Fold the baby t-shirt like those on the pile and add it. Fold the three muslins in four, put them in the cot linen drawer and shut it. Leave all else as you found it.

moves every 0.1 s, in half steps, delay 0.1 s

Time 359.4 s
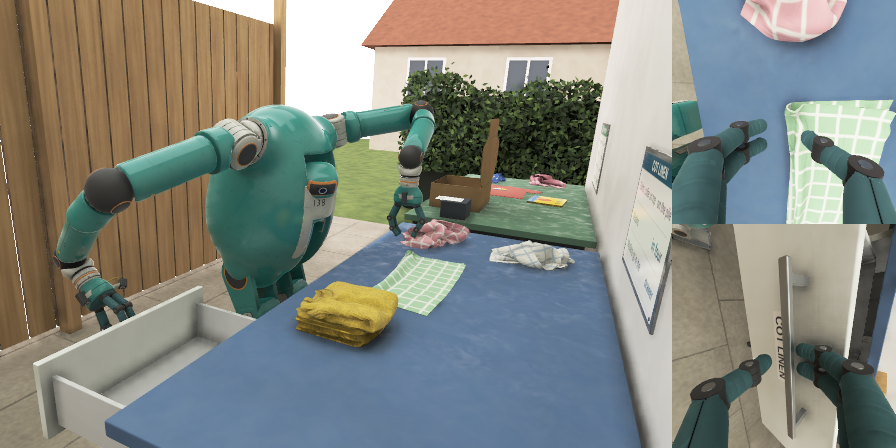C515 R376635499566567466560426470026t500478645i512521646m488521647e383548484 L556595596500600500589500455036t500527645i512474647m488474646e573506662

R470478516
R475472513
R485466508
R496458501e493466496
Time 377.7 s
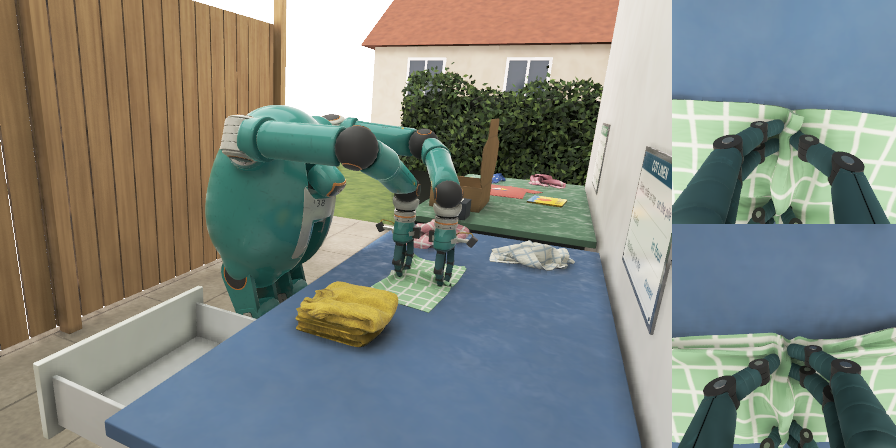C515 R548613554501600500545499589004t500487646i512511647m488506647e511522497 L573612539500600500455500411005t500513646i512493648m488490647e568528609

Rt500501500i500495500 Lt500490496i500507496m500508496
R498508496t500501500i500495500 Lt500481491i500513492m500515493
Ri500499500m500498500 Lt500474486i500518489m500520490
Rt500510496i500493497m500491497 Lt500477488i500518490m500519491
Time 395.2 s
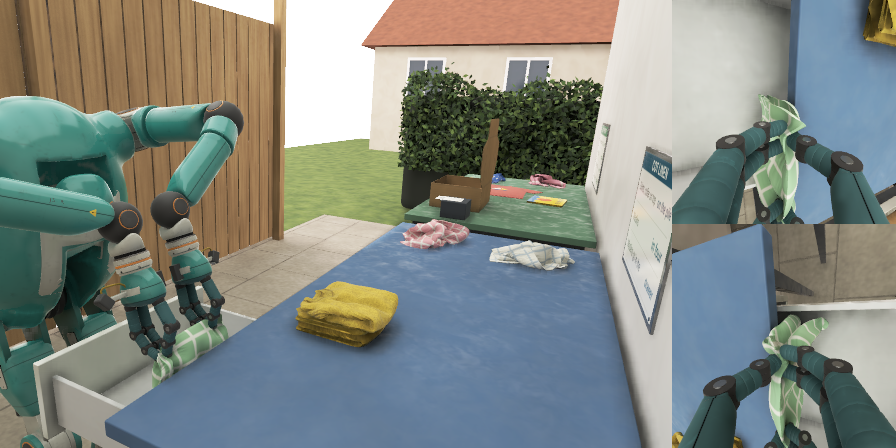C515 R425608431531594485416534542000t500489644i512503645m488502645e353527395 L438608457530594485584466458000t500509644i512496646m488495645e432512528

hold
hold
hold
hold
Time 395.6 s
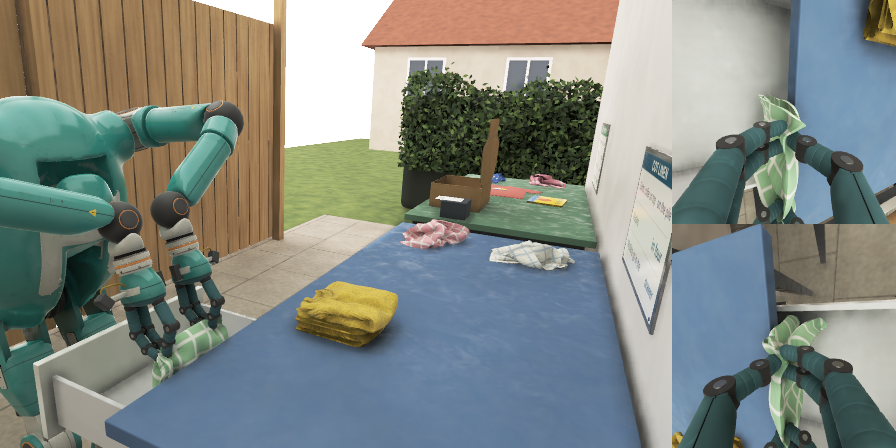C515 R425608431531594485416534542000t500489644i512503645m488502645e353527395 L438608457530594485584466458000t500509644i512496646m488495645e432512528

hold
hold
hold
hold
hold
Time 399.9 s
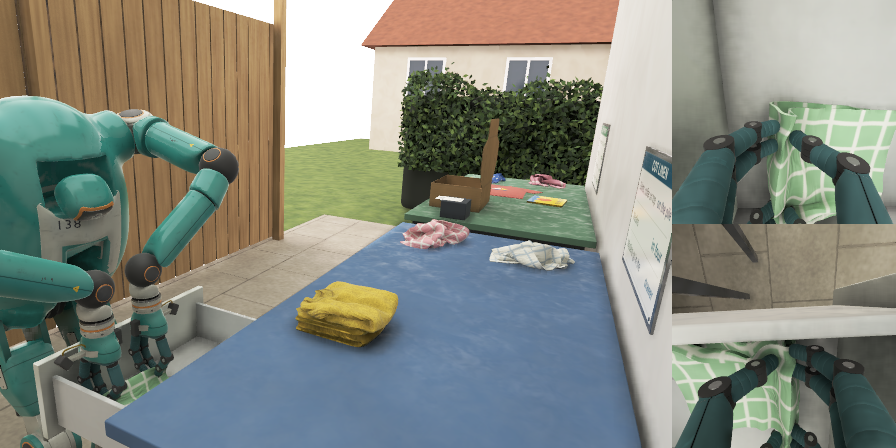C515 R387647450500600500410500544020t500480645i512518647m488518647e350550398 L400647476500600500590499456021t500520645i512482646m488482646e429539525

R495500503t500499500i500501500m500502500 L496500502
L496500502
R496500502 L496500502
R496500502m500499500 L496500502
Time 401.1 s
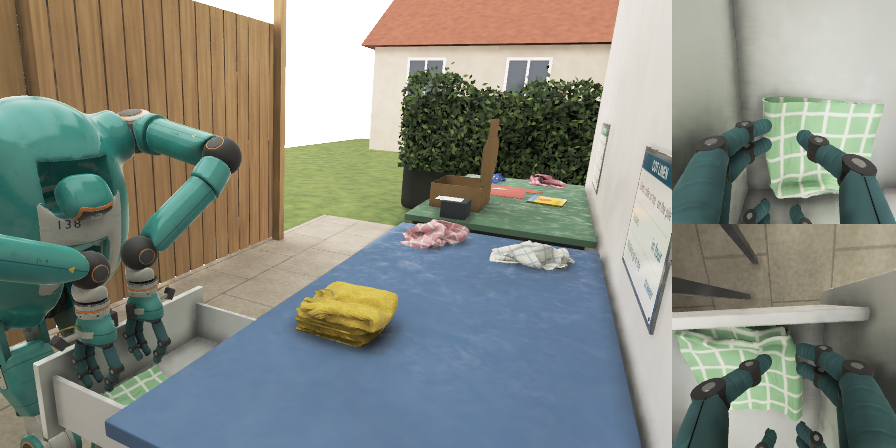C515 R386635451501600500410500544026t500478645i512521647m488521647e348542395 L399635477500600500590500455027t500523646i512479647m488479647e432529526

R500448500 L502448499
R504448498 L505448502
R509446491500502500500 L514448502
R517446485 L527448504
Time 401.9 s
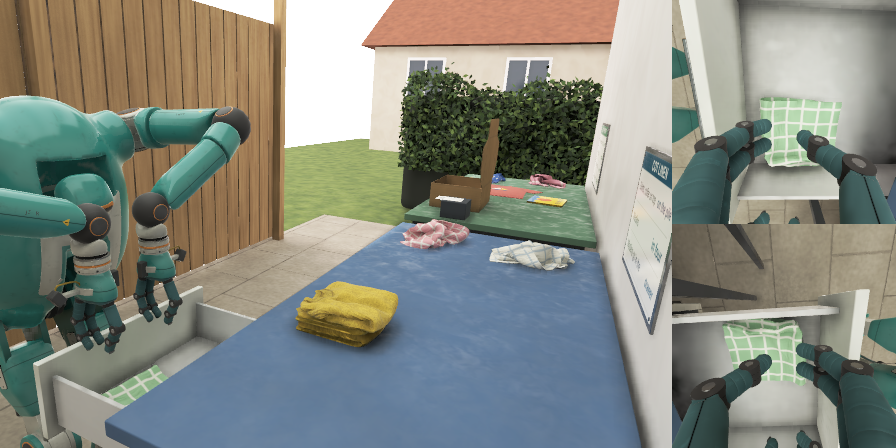C515 R392612445500600500411500545026t500478645i512521647m488521647e346526391 L409611478500600500589500455027t500523646i512479647m488479647e437513537

R540448461e497462499 L568450510
R536458465 L558458508
R526470475 L544470506
R513484486 L522486504
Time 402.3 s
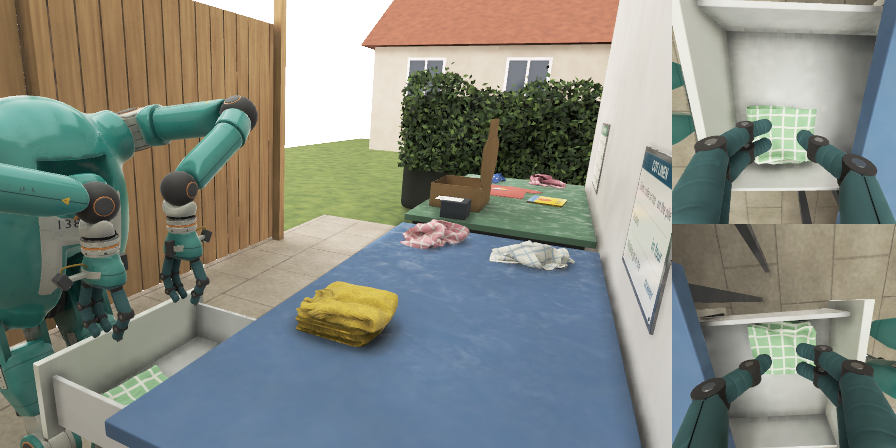C515 R400602438500600500411500546026t500478645i512521647m488521647e345521391 L421602480500600499589500454027t500523646i512479647m488479647e438509544

L507496501
hold
hold
hold
B500501500
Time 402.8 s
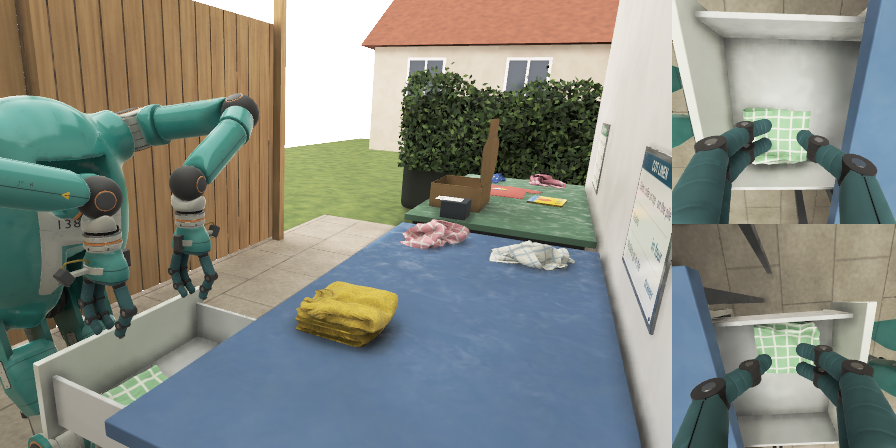C515 R401600436500600500411500546026t500478645i512521647m488521647e345520391 L424600480500600499589500454027t500523646i512479647m488479647e439508545

B500504500
B501507500
B501510500
L501500502 B501513500
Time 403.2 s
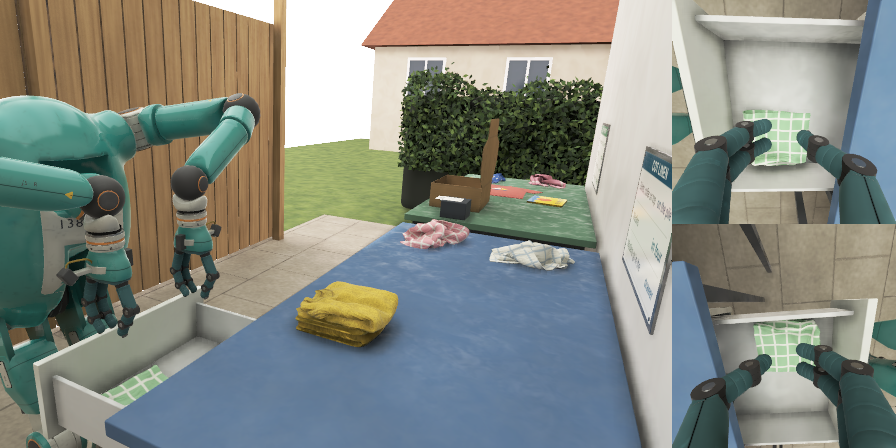C515 R402600438500600500411500546026t500478645i512521647m488521647e346520392 L425600482500600500589500454027t500523646i512479647m488479647e440508547

B501516500
B501518500
B501520500
B501523501
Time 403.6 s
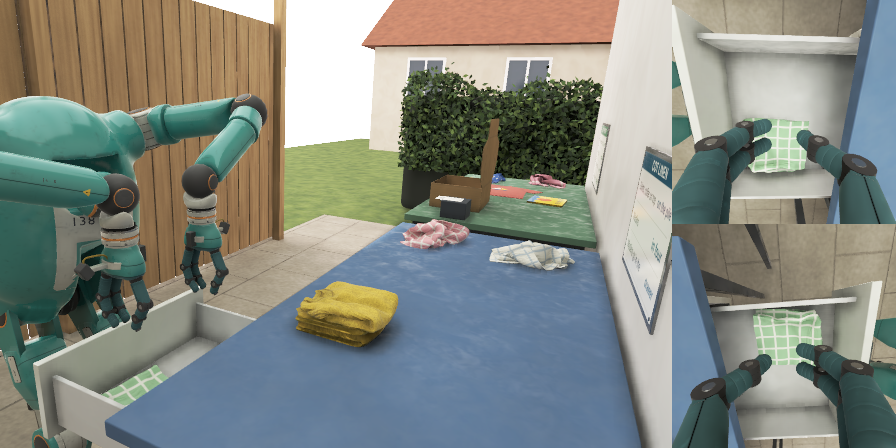C515 R406600444500600500411500546026t500478645i512521647m488521647e350520398 L429600488500600500589500454027t500523646i512479647m488479647e443508552

B502525501
B502527500
B502529500
B502531500
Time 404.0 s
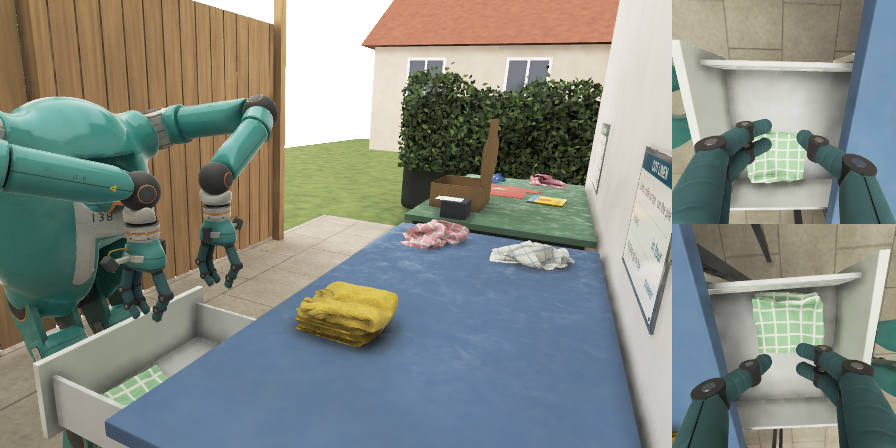C515 R412600454500600500411500546026t500478645i512521647m488521647e356520408 L435600498500600500589500454027t500523646i512479647m488479647e449508562

B502533500
B502535500
B502536501
B502537501
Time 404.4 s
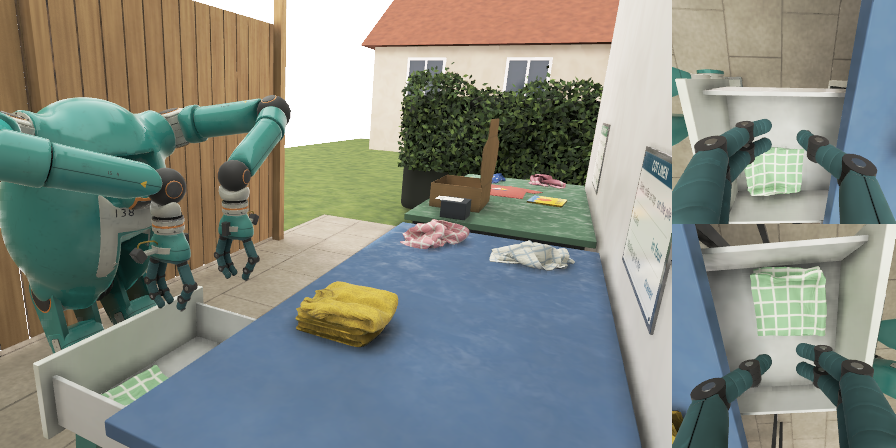C515 R421600468500600500411500546026t500478645i512521647m488521647e365520424 L444600513500600500589500454027t500523646i512479647m488479647e458508578

B502537500
B503538500
B503538501
B503539501
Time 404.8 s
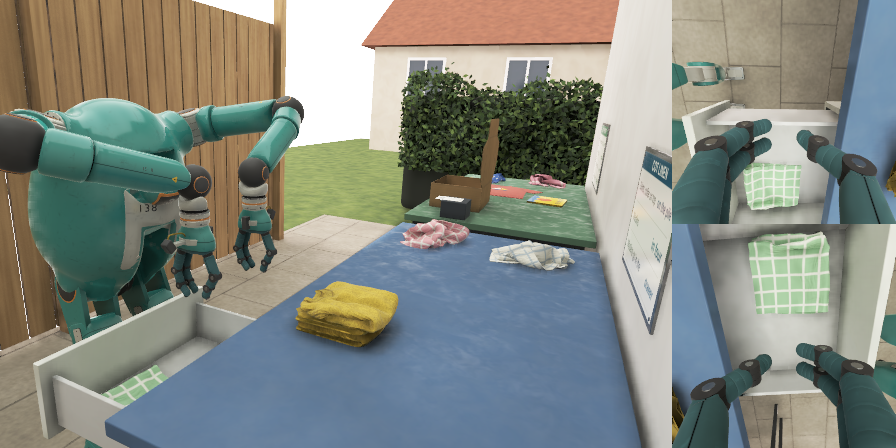C515 R429600481500600500411500546026t500478645i512521647m488521647e372520434 L451600525500600500589500454027t500523646i512479647m488479647e465508589

B502539500
B502539500
B502539500
B503538500
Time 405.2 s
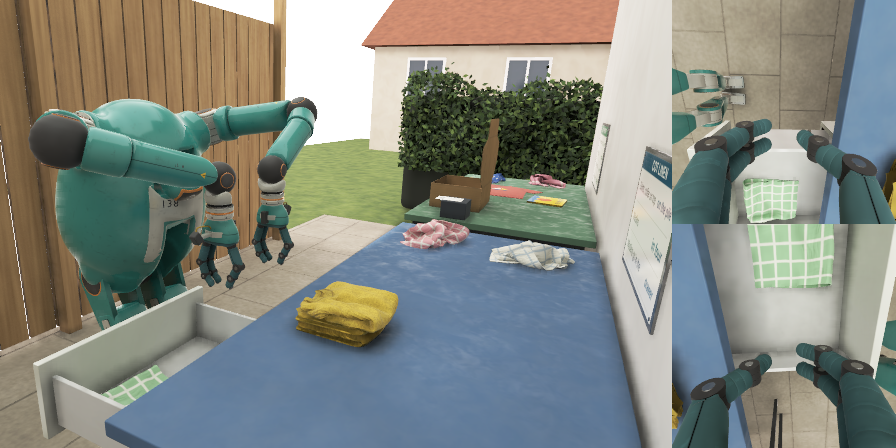C515 R438600496500600500411500545026t500478645i512521647m488521647e381520449 L460600540500600499589500454027t500523646i512479647m488479647e473508604

B503537501
B502536501
B502535500
B502534500
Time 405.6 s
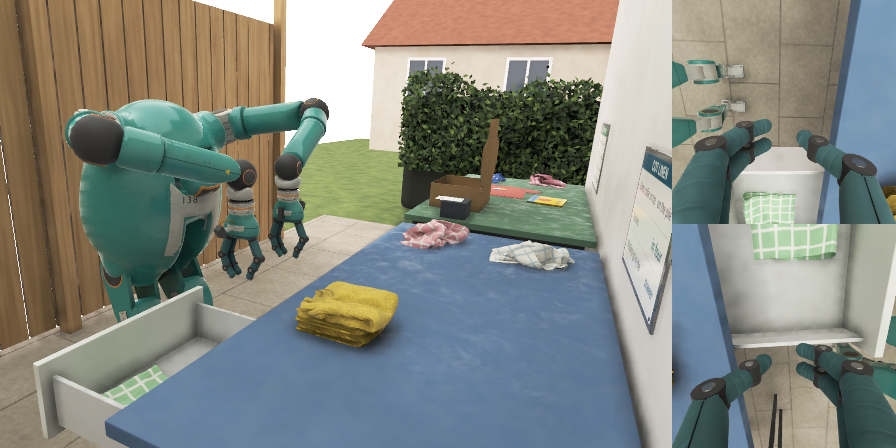C515 R446600510500600500411500545026t500478645i512521647m488521647e390520463 L469600555500600499589500455027t500523646i512479647m488479647e482508618

B502533500
B502531500
B502528501
B502526501
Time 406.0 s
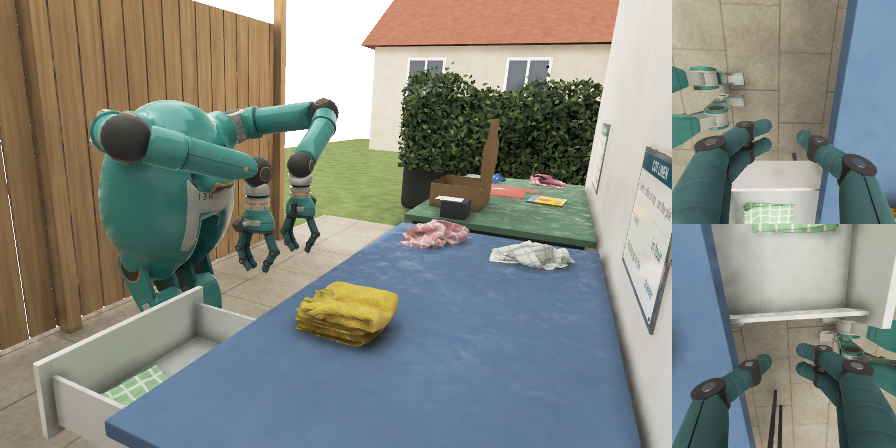C515 R454600524500600500411500545026t500478645i512521647m488521647e399520479 L477600568500600499589500455027t500523646i512479647m488479647e491508633

B502524500
B501522500
B501520500
B501517500
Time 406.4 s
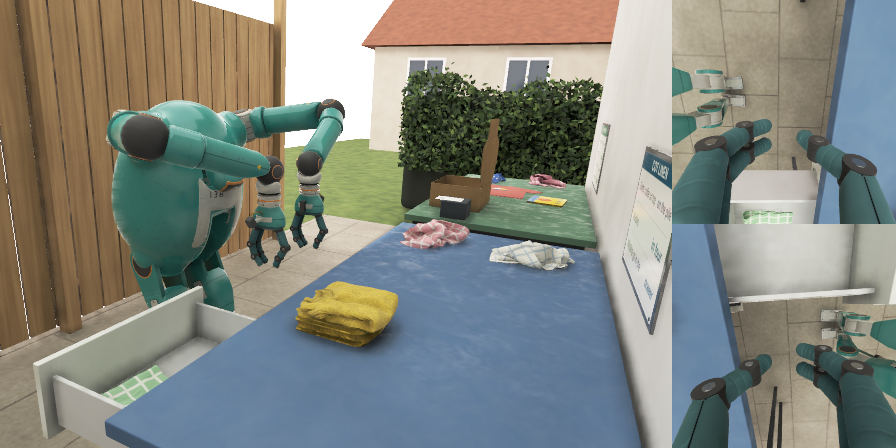C515 R459600531500600500411500545026t500478645i512521647m488521647e403520485 L482600576500600499589500455027t500523646i512479647m488479647e495508640

B501514500
B501512500
B501509500
B500506500
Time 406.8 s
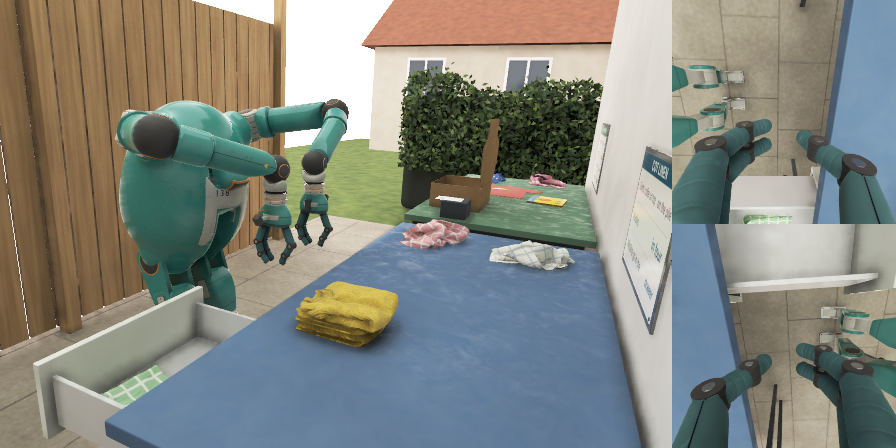C515 R462600536500600500411500545026t500478645i512521647m488521647e406520491 L485600581500600499589500455027t500523646i512479647m488479647e498508646

hold
B503501500
B511502500
B522504500
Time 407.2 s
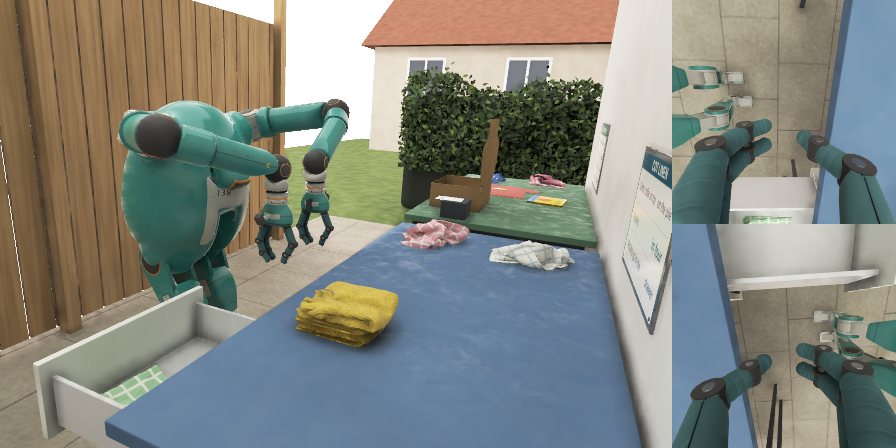C515 R463600537500600500411500545026t500478645i512521647m488521647e407520492 L486600582500600499589499455027t500523646i512479647m488479647e499508647

B534506500
B545508500
B553509500
B558510500
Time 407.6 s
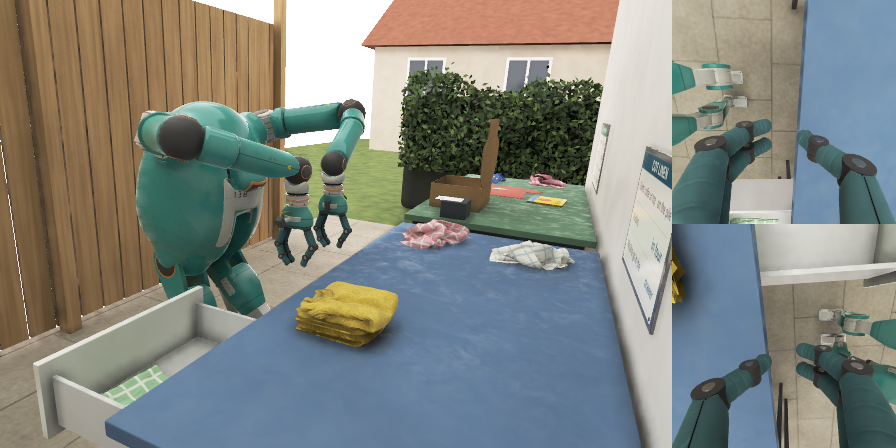C515 R482600531500600500411500545026t500478645i512521647m488521647e427520486 L505600576500600499589500455027t500523646i512479647m488479647e519508641

B561511499
B562511499
B561511500
B559510500
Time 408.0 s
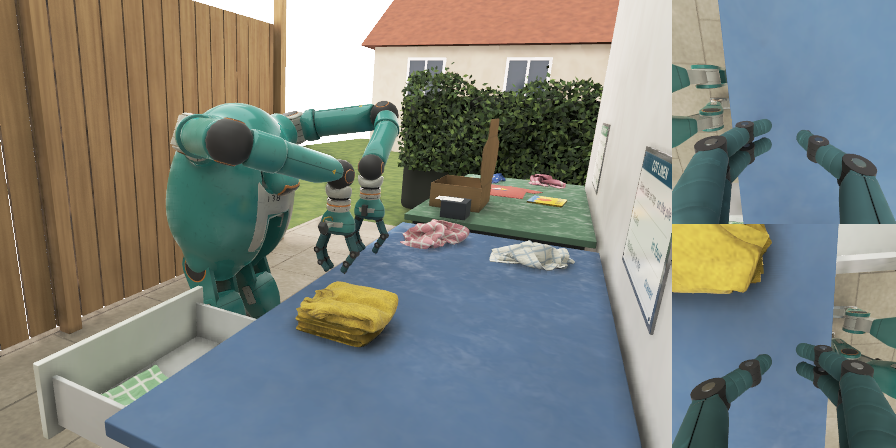C515 R509600523500600500411500545026t500478645i512521647m488521647e453520478 L531600568500600499589500455027t500523646i512479647m488479647e545508633

B553509499
B546508499
B536507500
B525505500
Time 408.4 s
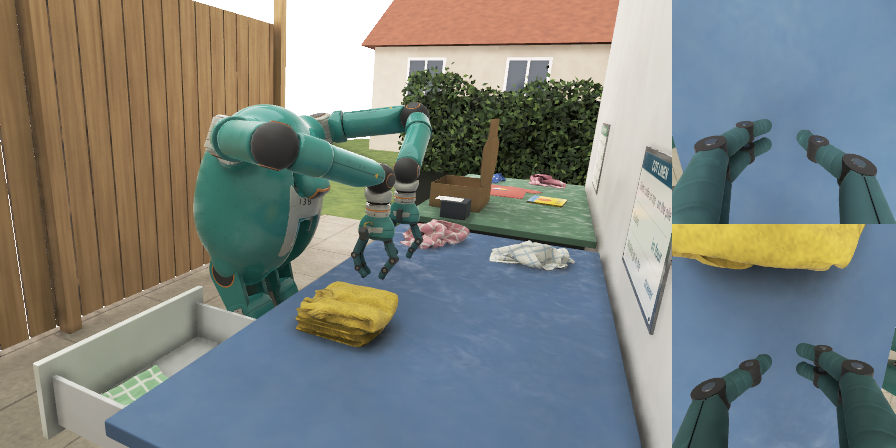C515 R529601517499600500411499545026t500478645i512521647m488521647e473520472 L552601561500600500589500454027t500523646i512479647m488479647e565508627

B514502500
hold
hold
hold
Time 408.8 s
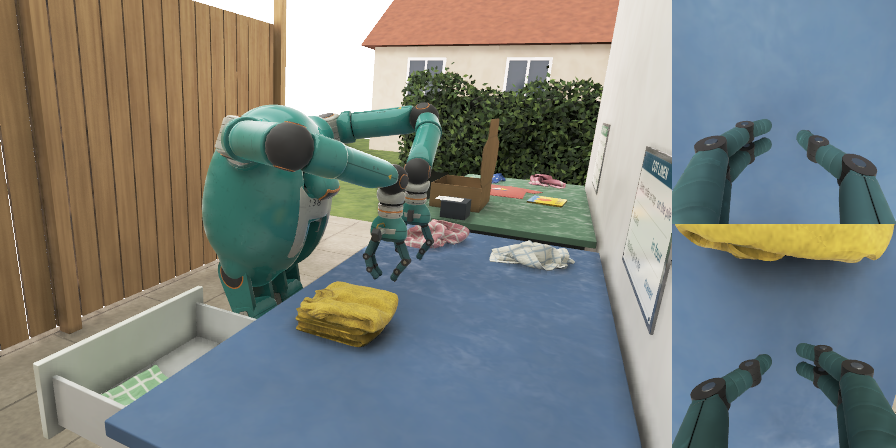C515 R532600515500600500411500545026t500478645i512521647m488521647e476520471 L555600560500600500589500454027t500523646i512479647m488479647e569508625

hold
hold
hold
hold
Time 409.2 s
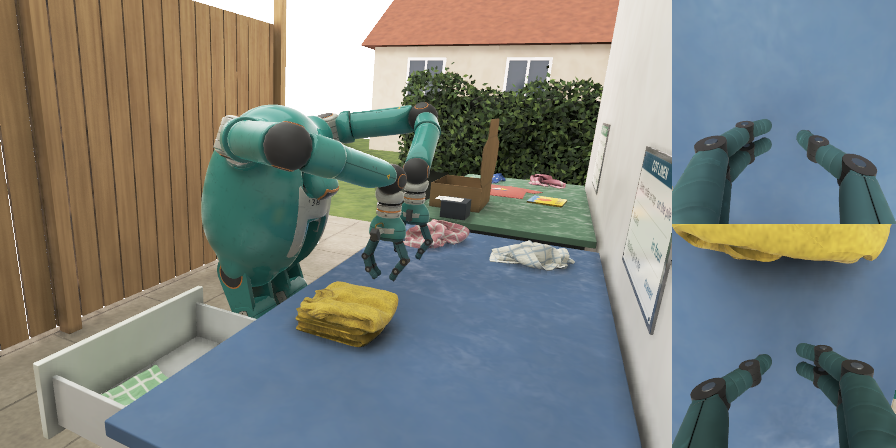C515 R532600516500600500411500545026t500478645i512521647m488521647e476520471 L555601560500600500589500454027t500523646i512479647m488479647e569508625

hold
E507496
E529482
E561463
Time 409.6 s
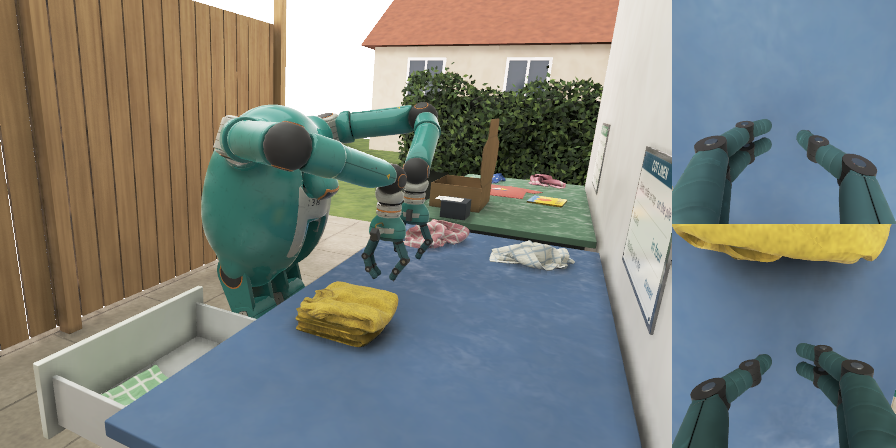C515 R532600516500600500411500545026t500478645i512521647m488521647e476520471 L555600560500600499589500454027t500523646i512479647m488479647e569508625

E589447
E601440
E592445
E564461
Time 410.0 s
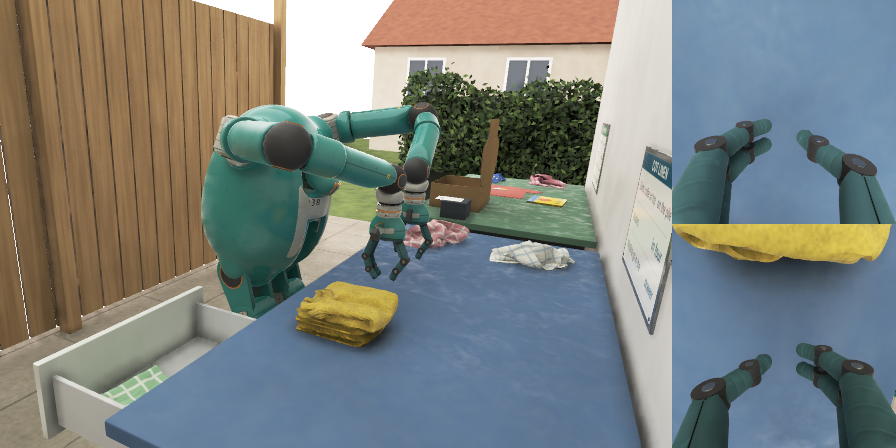C515 R532600516500600500411500545026t500478645i512521647m488521647e476520471 L555600560500600499589500454027t500523646i512479647m488479647e569508625

hold
hold
hold
hold
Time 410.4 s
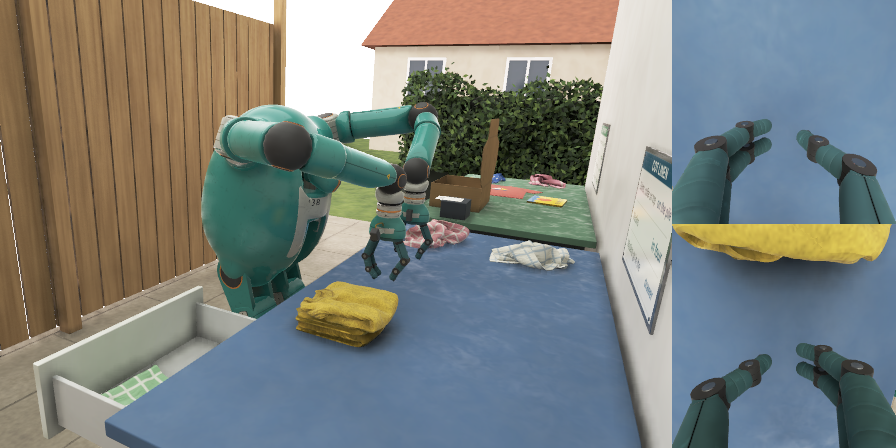C515 R532600516500600500411500545026t500478645i512521647m488521647e476520471 L555600560500600499589500454027t500523646i512479647m488479647e569508625

hold
hold
L501496512500508500500t500501500i500499500m500499500
L500492524500516500500t500508500i500491500m500491500
L501488538500526500500
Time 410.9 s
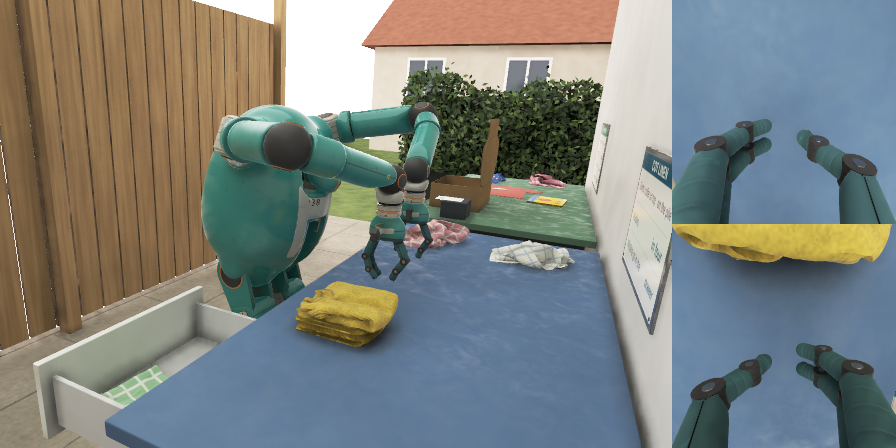C515 R532600516500600500411500545026t500478645i512521647m488521647e476520471 L555600563500600499586500449030t500524646i512477647m488477647e569507628

L503484546502532500500
L504482550502534500500
L504484550502536500500
L504486550502536500500
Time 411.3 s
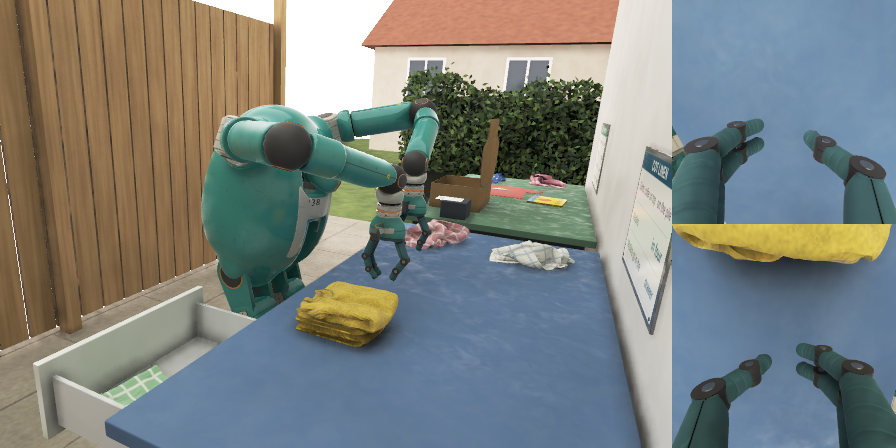C515 R532600516500600500411500545026t500478645i512521647m488521647e476520471 L556596572500600499573499431043t500530646i512470647m488470647e570505636

L504486548502536502500
L502486548502536502500
L503486546500536500500
L505488546500536500500
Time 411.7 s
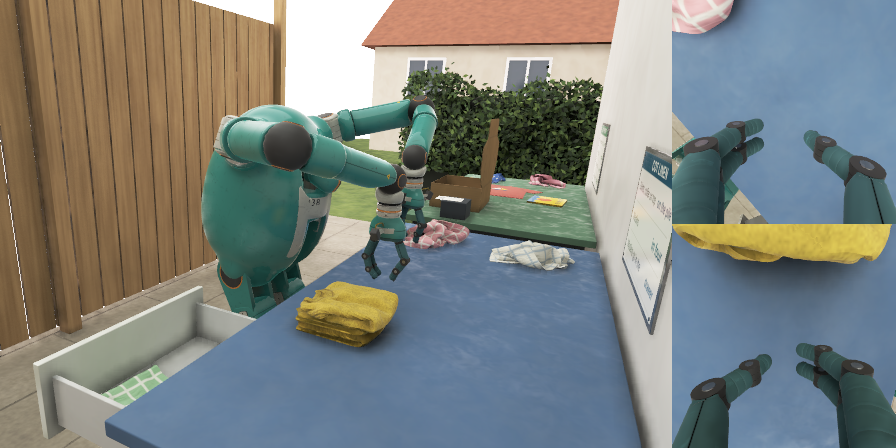C515 R532600516500600500411500545026t500478645i512521647m488521647e476520471 L557593584500600499548499412044t500531646i512470647m488470647e570502650

L505490546502536500500
L505492544502534500500
L505494542502534500500
L505496542502536500500e491492539
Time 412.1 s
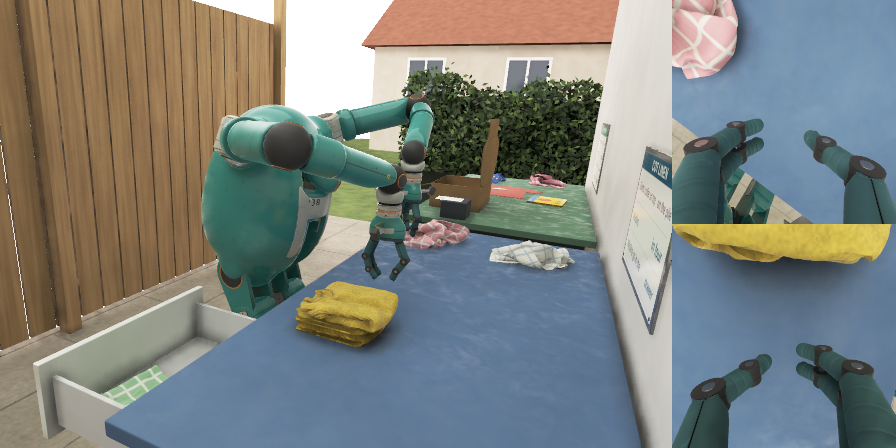C515 R532600516500600500411500545026t500478645i512521647m488521647e476520471 L558591593500600499526499403044t500531646i512470647m488470647e569501658

L507496541502536500500e489492539
L507498539500536500500e489496541
L507500541500536500500
L505502540502536502500
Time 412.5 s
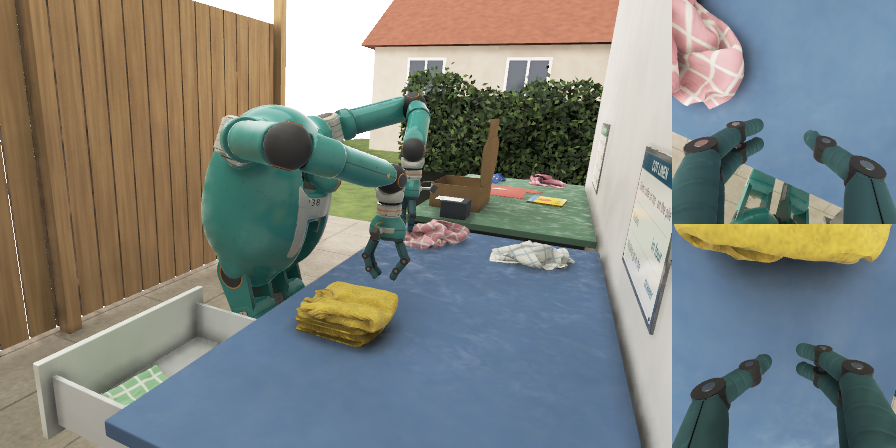C515 R532601516500600500411500545026t500478645i512521647m488521647e476520471 L559591603500600500495500400044t500531646i512470647m488470647e566500670

L505498538502536500500
L507500537502536500500
L507502537500536500500
L505502536500536500500
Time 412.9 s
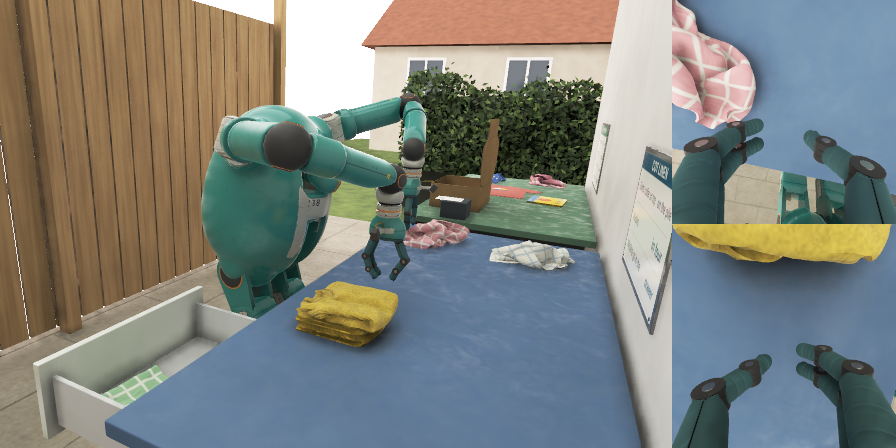C515 R532600516500600500411500545026t500478645i512521647m488521647e476520470 L561591611500600500468500405044t500531646i512470647m488470647e563500679

L505500536502534500500
L507502537502534500500
L507502535500536500500
L505504534500536502500
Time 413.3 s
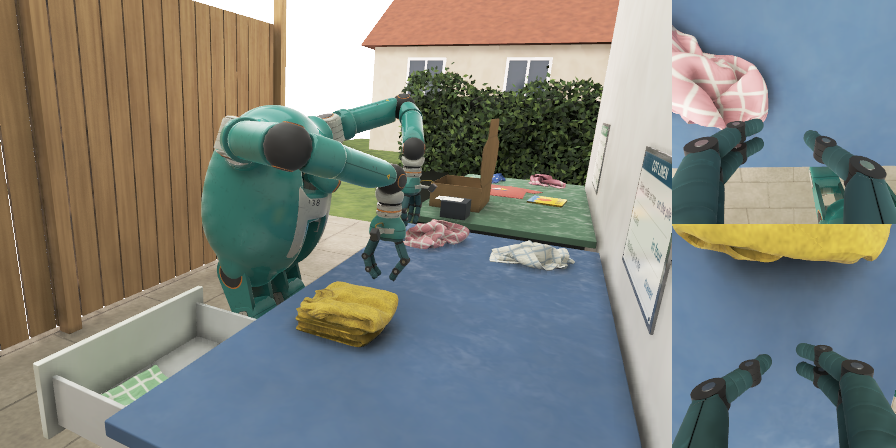C515 R532600516500600500411500545026t500478645i512521647m488521647e476520470 L562591619500600500444500417044t500531646i512470647m488470647e559501687

L506504532502536500500
L508504533502536500500
L508504533500536500500e480496523
L508506531500536500500
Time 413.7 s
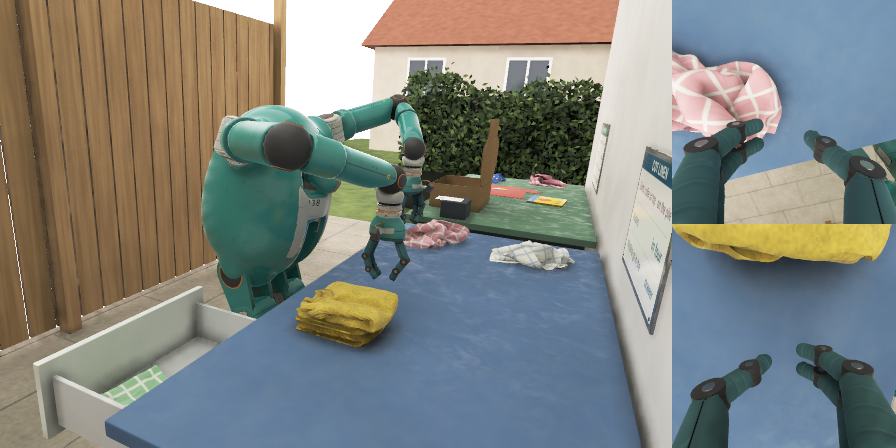C515 R532600516500600500411500545026t500478645i512521647m488521647e476520470 L563592625500600500426500433044t500531646i512470647m488470647e556501692

L508506529500534500500
L506506523502528500500
L505504516502520500500
L501502508500510500500
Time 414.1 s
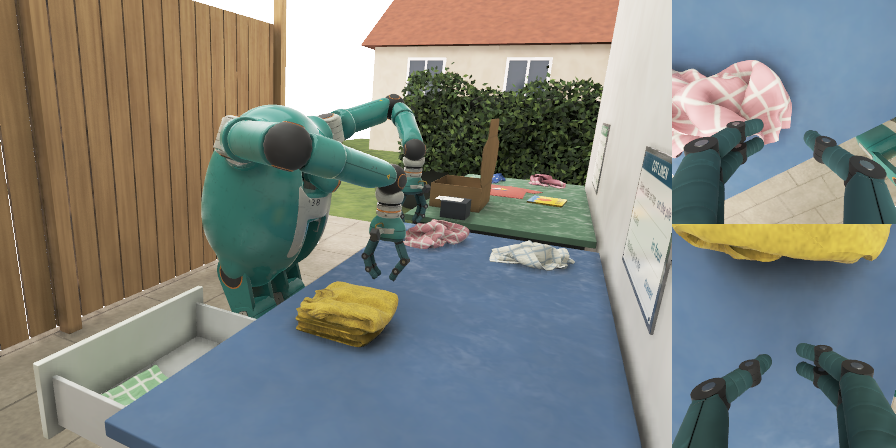C515 R532600516500600500411500545026t500478645i512521647m488521647e476520471 L565593631500600500412500453044t500531646i512470647m488470647e552501697

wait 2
L500500500500500500500
hold
Lt500496500i500505500m500504500
L502510504500494500500t500493499i500505499m500505499
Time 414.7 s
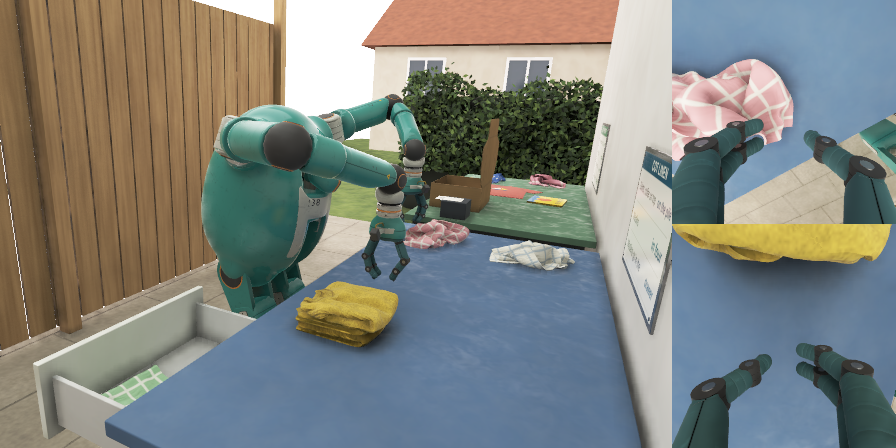C515 R532600516500600500411500545026t500478645i512521647m488521647e476520471 L565593632500600500411500455042t500530646i512470647m488470647e552501697

L503522510500488500500t500497500i500504500m500504500
L505536518500482500500t500492498i500506499m500506499
L507542521500478500500t500501500i500501500m500501500
L505542516500478500500
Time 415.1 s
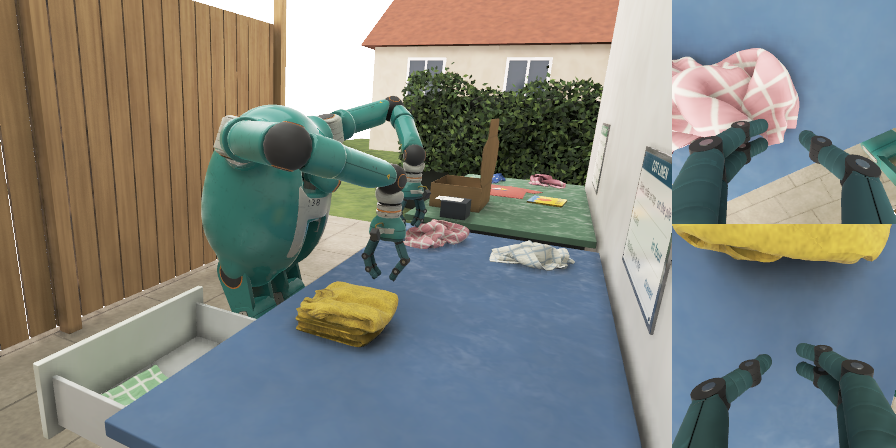C515 R532600516500600500411500545026t500478645i512521647m488521647e476520471 L566599635500600500416500445031t500523645i512476646m488476646e552503698

L503538510500480500500
L502536506500488500500
L500534502
L500530500
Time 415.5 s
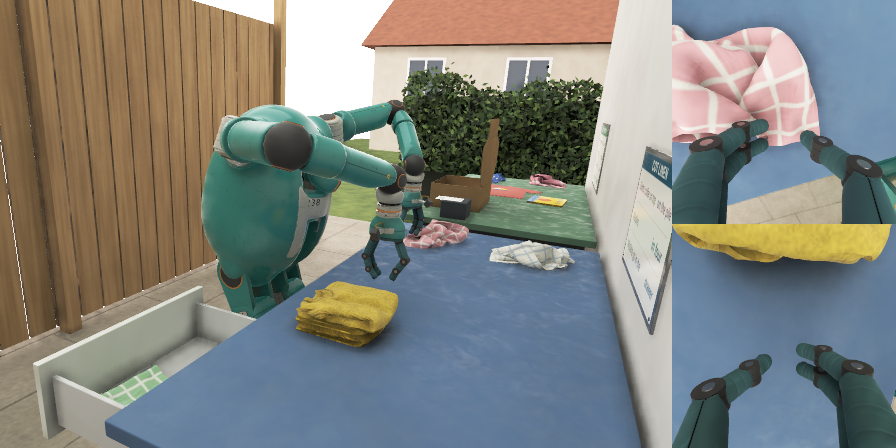C515 R532600516500600500411500545026t500478645i512521647m488521647e476520471 L566608637499600500423500436034t500526645i512475646m488475646e554507696

L502526500
L500520500
L500514500
hold
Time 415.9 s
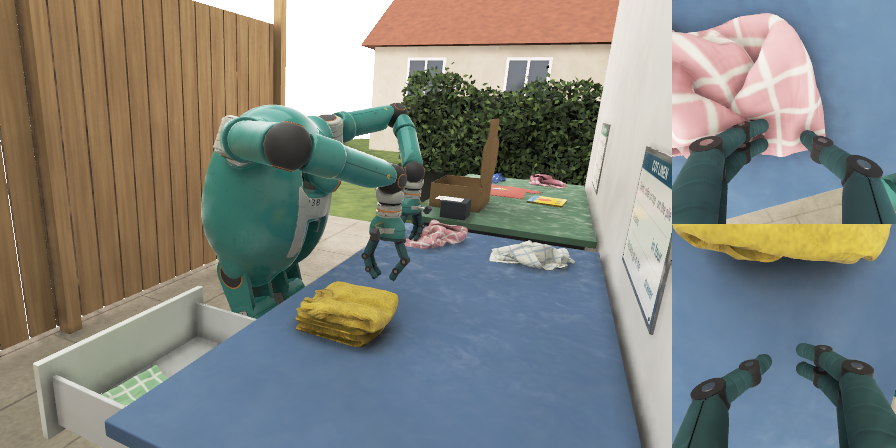C515 R532600516500600500411500545026t500478645i512521647m488521647e476520471 L566612637500600500423500436034t500526645i512475646m488475646e556509695

L500508500i500499500m500499501
hold
hold
Lt500496501i500504501m500504501
Li500504500
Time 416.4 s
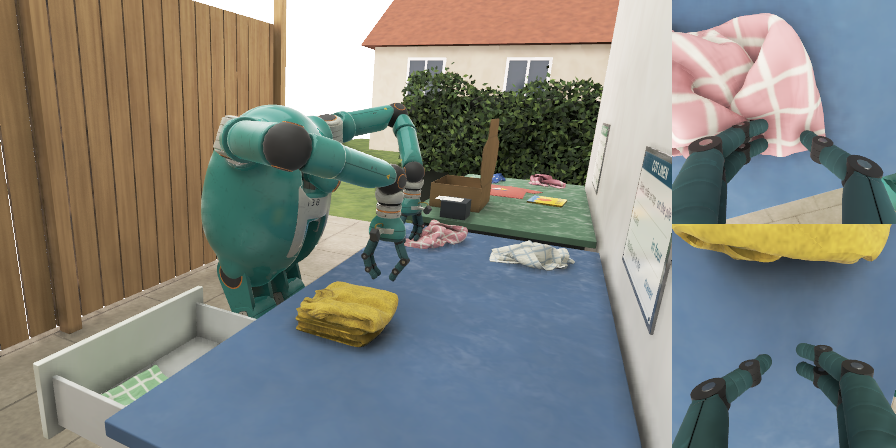C515 R532601516500600500411500545026t500478645i512521647m488521647e476520471 L566612636500600500423500436034t500526645i512475646m488475646e556509695

Lt500496500i500505500
Lt500494500i500505500m500505500
Li500505500m500505500
Lt500494500i500505500
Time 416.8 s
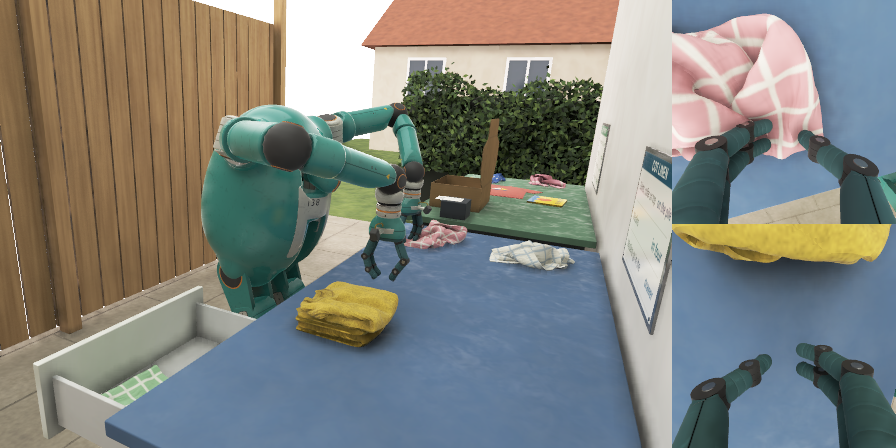C515 R532600516500600500411500545026t500478645i512521647m488521647e476520471 L566612636499600500423500436027t500523646i512480647m488479646e556509695

Lt500494500i500505500m500504501
Lt500494499i500505500m500504500
Lt500494499i500505500m500504500
Lt500494499i500505500m500504500
